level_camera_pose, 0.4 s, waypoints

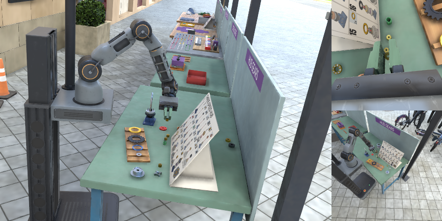R 84 665 1575, 1 58 -81, -100 0 -1, 12. Base. Camera 1617, 4 37 93, 99 -11 0
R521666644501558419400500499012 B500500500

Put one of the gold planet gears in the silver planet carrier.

R513661681493558419400500508008
